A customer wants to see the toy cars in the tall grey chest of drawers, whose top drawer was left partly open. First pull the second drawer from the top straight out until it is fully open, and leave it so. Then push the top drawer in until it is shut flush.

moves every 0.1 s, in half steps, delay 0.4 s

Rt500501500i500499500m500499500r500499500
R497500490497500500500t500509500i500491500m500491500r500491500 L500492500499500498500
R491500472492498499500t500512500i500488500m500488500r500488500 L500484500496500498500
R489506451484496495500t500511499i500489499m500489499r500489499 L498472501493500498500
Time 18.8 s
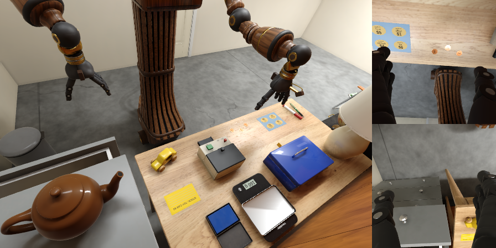C548 R412628393500600500588500547126t500425645i523574647m500574647r477574647e359516433 L612629403500600500412500452126t500576645i523426647m500426647r477426647e571570478

R491516434476496485500t500508499i500490499m500490499r500490499 L498456504491500494500
R494520432473496480500t500507500i500489500m500489500r500489500 L500446503488500494500
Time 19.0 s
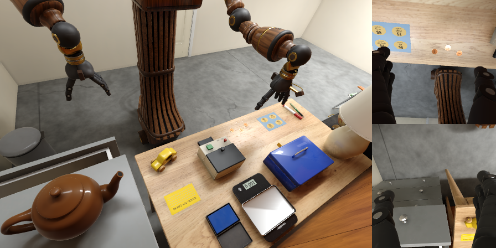C548 R412628393500600500588500547126t500426645i523573647m500573647r477573647e359516433 L612629403500600500412500452126t500576645i523426647m500426647r477426647e571570478

R500518440472498476500t500506500i500488500m500488500r500488500 L498446501488500494500
R503514450474498475500t500507500i500488500m500488500r500488500 L498448501490500493500
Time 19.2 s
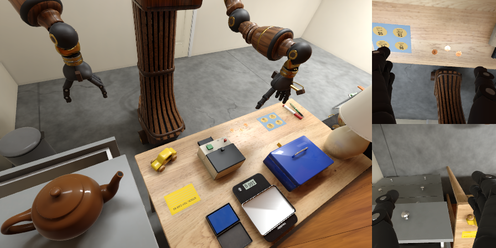C548 R411629389501600496588501548111t500434646i523563647m500563647r477563647e359515433 L612626403501600498412500452126t500576645i523426647m500426647r477426647e570571479

R498510457472498476500t500507499i500488500m500488500r500488500e480532527 L497448502488500494500
R496508461471498474500t500508499i500488500m500488500r500488500e484530525 L500446503488500494500
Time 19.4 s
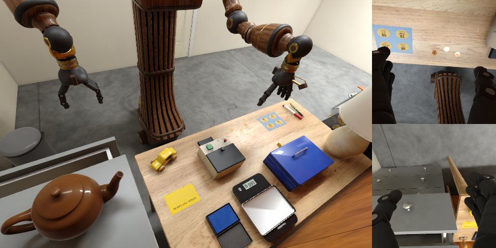C548 R410631381507599486587501550101t500439645i523557646m500557646r477557646e360514432 L612621403503600494412500452126t500576645i523426647m500426647r477426647e569574481

R494504465471498474500t500509500i500495500m500495500r500495500e487524520 L500446503490500493500
R492498469474500479500t500510500i500495500m500495500r500495500e488522521 L500454500491500494500
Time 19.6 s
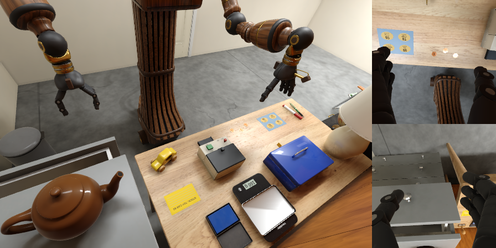C548 R410633374516596476586498550090t500442645i523550647m500550647r477550647e360514431 L612615403506599489412500452126t500576645i523426647m500426647r477426647e569576482

R492496479482502486500t500511500e490518517 L500468500493500498500
R492496486487502490500t500506500i500499500m500499500r500499500e491514514 L501478502496500498500
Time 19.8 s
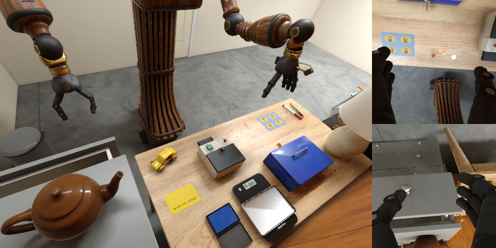C548 R410634369525591466586495551079t500446645i523543647m500543647r477543647e359517434 L612609403508598484412500452126t500576645i523426647m500426647r477426647e568577484

R494496489487500490500t500505500i500496500m500496500r500496500e490520520 L501478502496500498500
R493496490487500490500t500503500i500499500m500499500r500499500 L500478503496500498500
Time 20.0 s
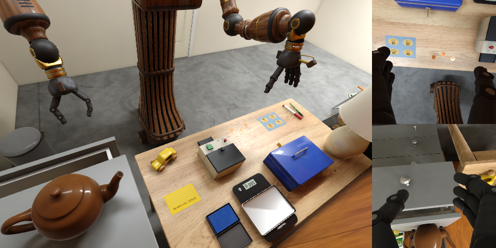C548 R409634365533584457585493553070t500451645i523539647m500539647r477539647e357519435 L611603403511597480412500452126t500576645i523426647m500426647r477426647e567578484

R494496492490500493500t500506500i500497500m500497500r500497500 L498480501496500498500
R495496494492500496500t500514498i500494499m500494499r500494499 L498486501496500498500
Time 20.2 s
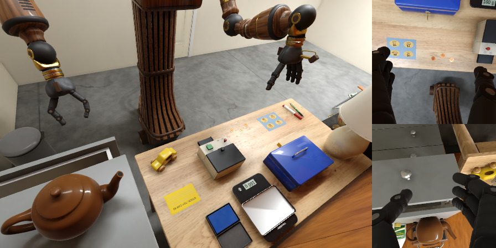C548 R408633363537580452585492552063t500457645i523537647m500537647r477537647e357521437 L611600403512597478412500452126t500576645i523426647m500426647r477426647e567579485

R495496494492500496500t500502500i500501500m500501500r500501500e495512514 L500488500
R495496494492502496500e497508510 L500490500497500500500
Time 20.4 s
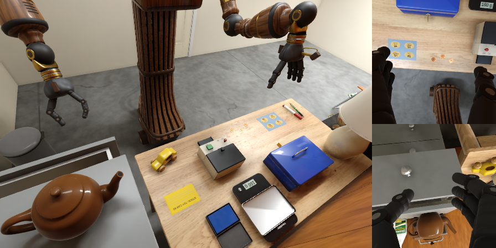C548 R408633362540576449584491553059t500459645i523536647m500536647r477536647e356523439 L612598403513596476412500452126t500576645i523426647m500426647r477426647e567579485

R494494492491502494500e498508507 L500488500496500498500
R491494492491502494500e496508508 L501488502
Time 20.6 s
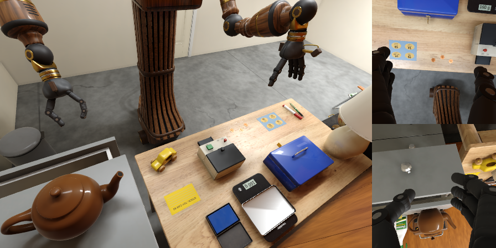C548 R407632361542573446584491553055t500462645i523535647m500535647r477535647e354526442 L611595403514596475412500452126t500576645i523426647m500426647r477426647e567579485

R492496496492502496500e497508510 L498486501499500498500
R495496496492500496500e496512511 L498486501496500498500
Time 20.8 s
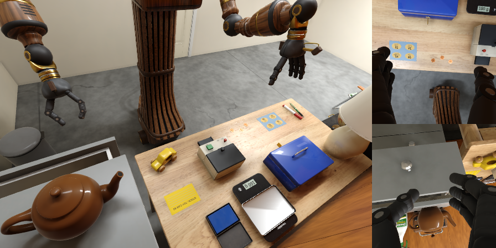C548 R407632360543571445584491553050t500466645i523533646m500533646r477533646e354527443 L611594403514595474412500452126t500576645i523426647m500426647r477426647e567579485

R494496495492500496500 L500486500
R488490487483502490500 L501472502495500496500
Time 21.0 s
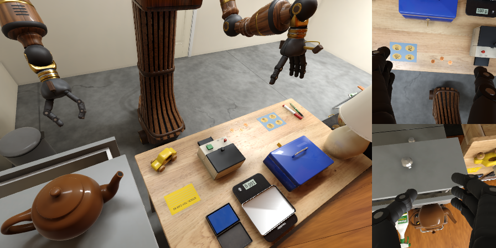C548 R406631359544568442584491553055t500463645i523535647m500535647r477535647e353528444 L612593403515595472412500452126t500576645i523426647m500426647r477426647e567579485

R481484482472504486500 L500456503491500494500
R475484484468504484500 L498448504488500494500
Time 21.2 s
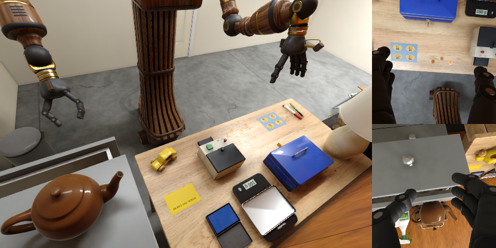C548 R406631359545566440584491553055t500463645i523536647m500536647r477536647e353528445 L611592403515595472412500452126t500576645i523426647m500426647r477426647e567579485

R474482485468506484500 L497446502488500494500
R475484486466508485500 L498446501488500494500
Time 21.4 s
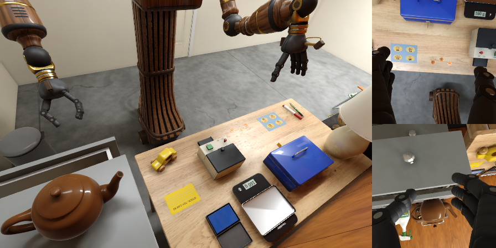C548 R405630357546563437584492553055t500463645i523536647m500536647r477536647e353530446 L612590403516594470412500452126t500576645i523426647m500426647r477426647e567579485

R478484484465508486500 L500448500488500494500
R484486485466508488500 L501448502488500494500
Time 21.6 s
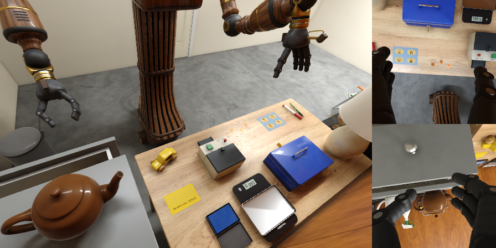C548 R402628355548552430585493553055t500463645i523536647m500536647r477536647e352535450 L612584403518592466412500452126t500576645i523426647m500426647r477426647e567579485

R486488485468510487500 L501448502488500494500
R492490486470510487500 L501450502490500493500
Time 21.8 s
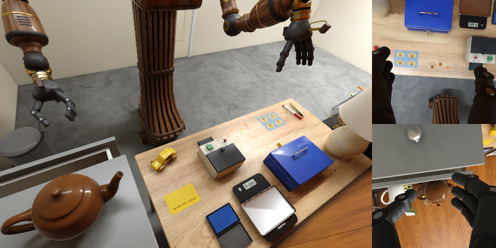C548 R399626353549540423586494551055t500463645i523536647m500536647r477536647e352541455 L611578403520590462412500452126t500576645i523426647m500426647r477426647e567579485

R498494487473510490500 L498456501491500494500
R502496489480508493500 L498468501492500496500
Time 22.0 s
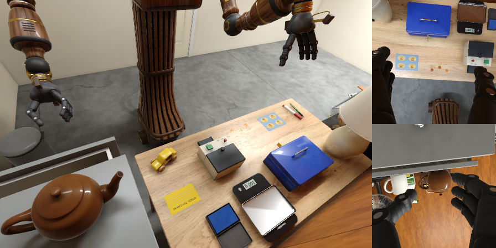C548 R397624351549527417587497550056t500463645i523536647m500536647r477536647e353549460 L611572403523588458412500452126t500576645i523426647m500426647r477426647e568578484

R503498490486506495500 L500480500
R504498495493504498500 L500490500499500498500
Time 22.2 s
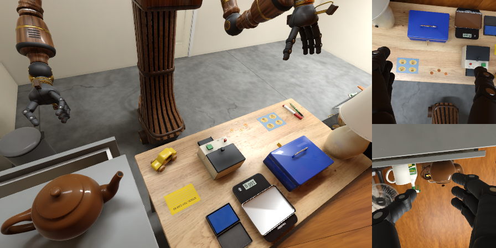C548 R396623349546514413588498547056t500463645i523536647m500536647r477536647e356557464 L612567403525585454412500452126t500576645i523426647m500426647r477426647e568577484

L500496500
hold
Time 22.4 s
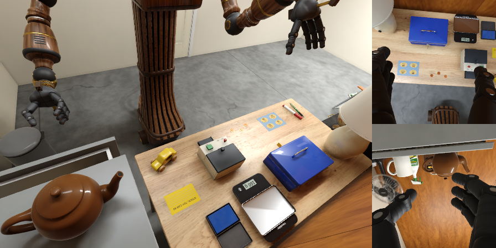C548 R396622348544504410590499544056t500463645i523536647m500536647r477536647e359564466 L611562403527583451412500452126t500576645i523426647m500426647r477426647e568577483

hold
hold
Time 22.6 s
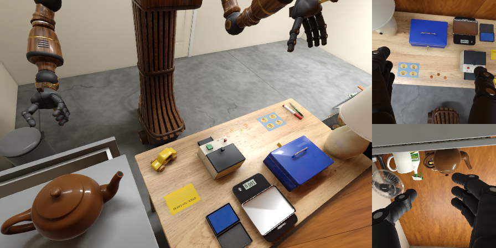C548 R396622347542500409591500542056t500463645i523536647m500536647r477536647e362568467 L611560403527582450412500452126t500576645i523426647m500426647r477426647e568576483

hold
R500502500 L501502502
R498508501e500508500 L501508502e501510502
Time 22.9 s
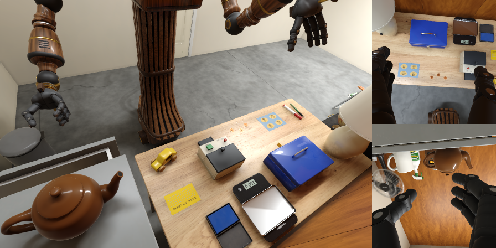C548 R396622347542500409591500542056t500463645i523536647m500536647r477536647e363569467 L611560403527582450412500452126t500576645i523426647m500426647r477426647e568576482

R498516501e497516500 L500516500e501518502
R500522500e497522500 L500522500e500524500
R500528500e499528498 L500528500e500530500
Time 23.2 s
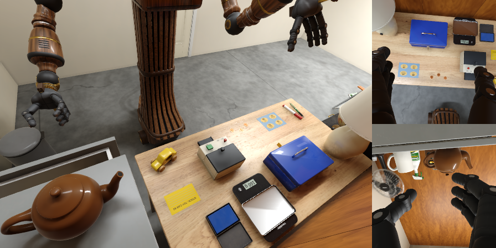C548 R396622347542500409591500542056t500463645i523536647m500536647r477536647e363569467 L611560403527582450412500452126t500576645i523426647m500426647r477426647e568576482

R500534500e500534500 L500534500e500536500
R500540500e503542500 L500540500e500540503
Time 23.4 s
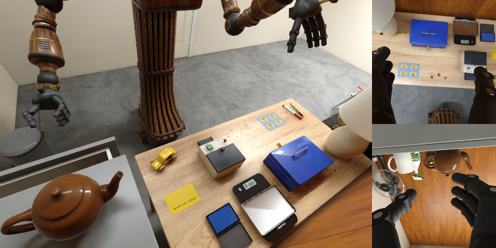C548 R396623347542500409591500542056t500463645i523536647m500536647r477536647e363570467 L612562403527582450412500452126t500576645i523426647m500426647r477426647e568577483

R500546500e506548501 L498546501e498544504
R500548500e506550501 L498550501e498546504
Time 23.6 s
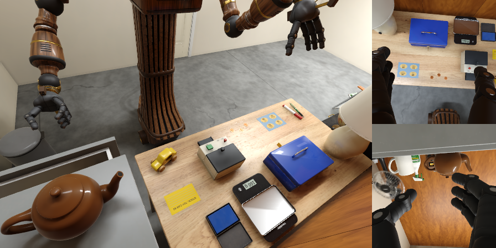C548 R396626347542500409591500542056t500463645i523536647m500536647r477536647e363572467 L612564403527582450412500452126t500576645i523426647m500426647r477426647e568580483

R500544500e503546500 L500546500e500544503
R500540500e500540500 L500538500e501540502
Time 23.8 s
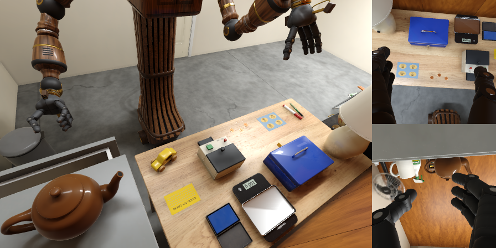C548 R396630347542500409591500542056t500463645i523536647m500536647r477536647e363576467 L612569403527582450412500452126t500576645i523426647m500426647r477426647e568584483

R500540500e500540500 L500540500e501540502
R500540500e500542500 L500540500e501542502
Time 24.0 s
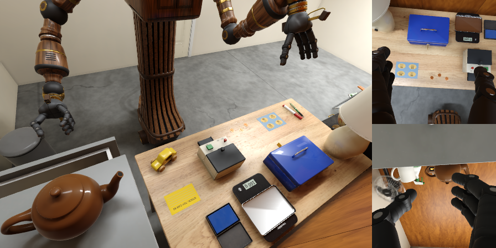C548 R396636347542500409591500542056t500463645i523536647m500536647r477536647e363582467 L611574403527582450412500452126t500576645i523426647m500426647r477426647e568588483

R498540501e500540500 L500540500e501542502
R498538501e498538501 L498536501e500540500
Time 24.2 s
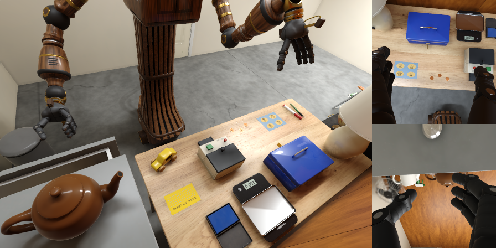C548 R396641347542500409591500542056t500463645i523536647m500536647r477536647e364587467 L611579403527582450412500452126t500576645i523426647m500426647r477426647e568594483

R500540500e500540500 L498538501e501540502
R501538502e500538500 L500538500e501540502
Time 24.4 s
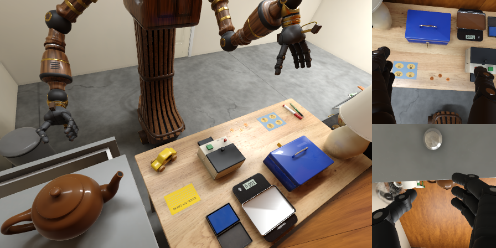C548 R396646347542500409591500542056t500463645i523536647m500536647r477536647e364592467 L611584403527582450412500452126t500576645i523426647m500426647r477426647e568598483

R501536502e498536501 L501538502e501538502
R500536500e497536500 L501536502e503538500
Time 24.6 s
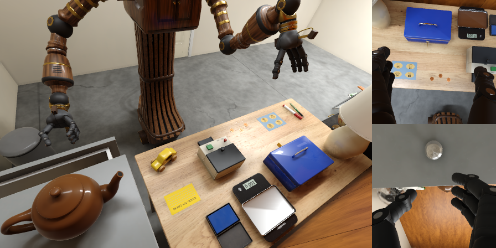C548 R396650347542500409591500542056t500463645i523536647m500536647r477536647e364596467 L612589403527582450412500452126t500576645i523426647m500426647r477426647e568603483

R500540500e500540500 L500540500e500542500
R500540500e500540500 L500540500e500540500
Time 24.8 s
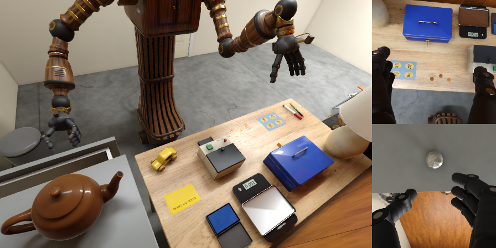C548 R396655347542500409591500542056t500463645i523536647m500536647r477536647e364601467 L611593403527582450412500452126t500576645i523426647m500426647r477426647e568607483

R500538500e500538500 L500538500e500540500
R500540500e500540500 L500540500e501540502
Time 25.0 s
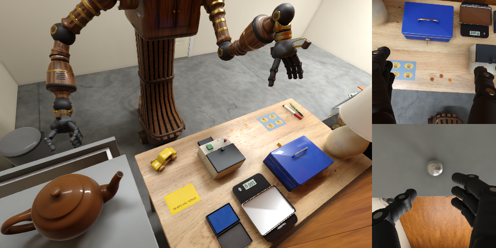C548 R396659347542500409591500542056t500463645i523536647m500536647r477536647e364605467 L611597403527582450412500452126t500576645i523426647m500426647r477426647e568611483

R498540501e500540500 L498540501e501542502
R500538500e498538501 L498538501e500540500
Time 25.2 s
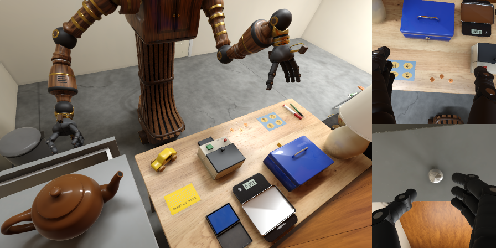C548 R396663347542500409591500542056t500463645i523536647m500536647r477536647e364609467 L612602403527582450412500452126t500576645i523426647m500426647r477426647e568616483

R500540500e500540500 L500540500e501540502
R500540500e500540500 L500540500e501540502
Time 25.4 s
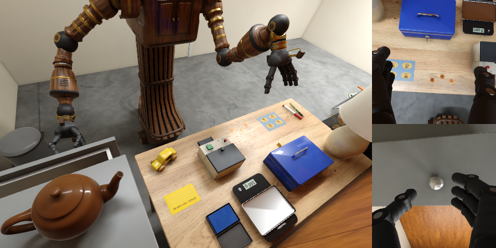C548 R396668347542500409591500542056t500463645i523536647m500536647r477536647e364614467 L612606403527582450412500452126t500576645i523426647m500426647r477426647e568620483

R500538500e498538501 L501538502e503540500
R500538500e498538501 L500538500e500540500
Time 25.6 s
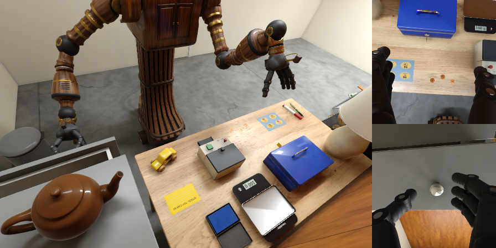C548 R396672347542500409591500542056t500463645i523536647m500536647r477536647e364619467 L611611403527582450412500452126t500576645i523426647m500426647r477426647e568625483

R498540501e500542500 L500540500e500542500
R500542500e500542500 L498542501e501542502
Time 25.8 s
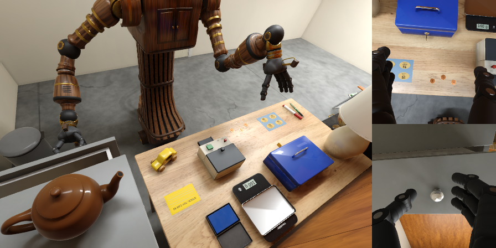C548 R396677347542500409591500542056t500463645i523536647m500536647r477536647e364623467 L611616403527582450412500452126t500576645i523426647m500426647r477426647e568630483

R501542502e500542500 L498540501e501542502
R501540502e500540500 L500538500e501540502
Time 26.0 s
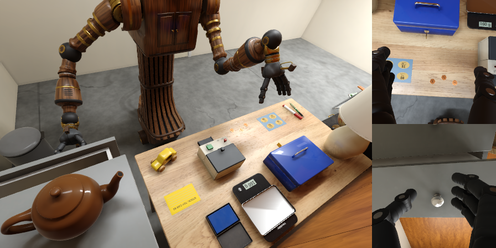C548 R396681347542500409591500542056t500463645i523536647m500536647r477536647e364628467 L612620403527582450412500452126t500576645i523426647m500426647r477426647e568634483

R500538500e500538500 L500538500e501540502
R500538500e500540500 L500540500e501540502
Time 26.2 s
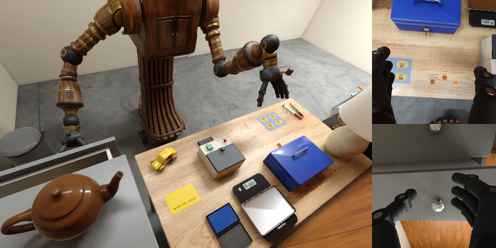C548 R396686347542500409591500542056t500463645i523536647m500536647r477536647e364632467 L611625403527582450412500452126t500576645i523426647m500426647r477426647e568639483

R500538500e497538500 L500538500e501540502
R500540500e498540501 L500540500e501540502
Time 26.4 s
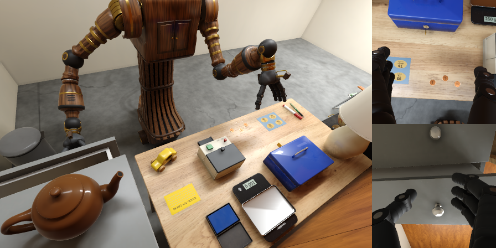C548 R396691347542500409591500542056t500463645i523536647m500536647r477536647e364637467 L611629403527582450412500452126t500576645i523426647m500426647r477426647e568643483

R498540501e500540500 L500540500e501542502
R498540501e500540500 L501540502e501542502
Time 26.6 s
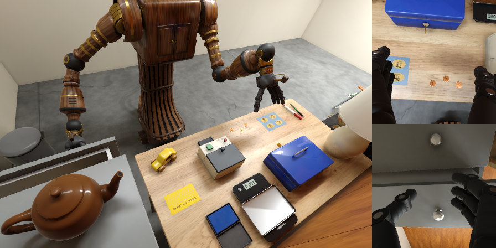C548 R396695347542500409591500542056t500463645i523536647m500536647r477536647e364641467 L611634403527582450412500452126t500576645i523426647m500426647r477426647e568648483

R500540500e500540500 L501540502e501542502
R500536500e497538500 L498536501e502540499
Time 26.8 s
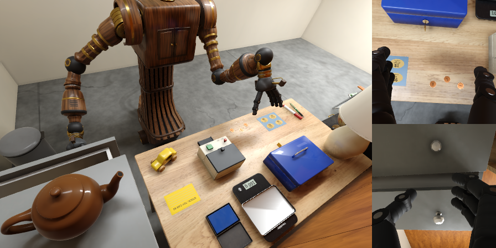C548 R396700347542500409591500542056t500463645i523536647m500536647r477536647e364646467 L611638403527582450412500452126t500576645i523426647m500426647r477426647e568652483

R500530500e492532499 L498530501e502536496
R500524500e492524499 L500524500e502530496
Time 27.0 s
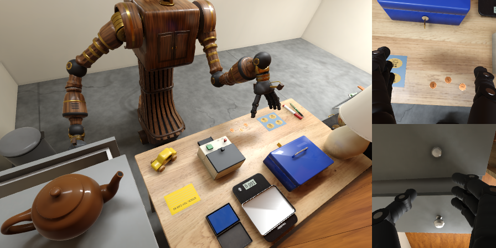C548 R396704347542500409591500542056t500463645i523536647m500536647r477536647e364650467 L611643403527582450412500452126t500576645i523426647m500426647r477426647e568657483

R500518500e497518500 L500518500e502520499
R501510502e500512500 L500510500e500512500
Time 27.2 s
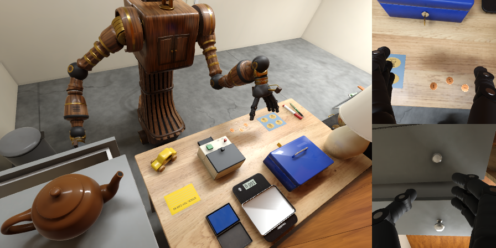C548 R396709347542500409591500542056t500463645i523536647m500536647r477536647e364655467 L612647403527582450412500452126t500576645i523426647m500426647r477426647e568661483

hold
hold
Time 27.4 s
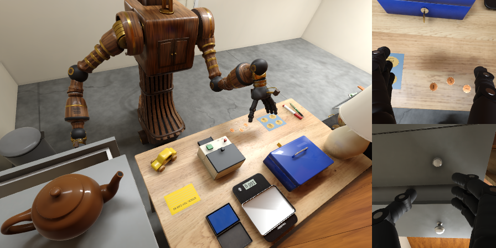C548 R396712347542500409591500542056t500463645i523536647m500536647r477536647e363659467 L611651403527582450412500452126t500576645i523426647m500426647r477426647e568666483

hold
hold
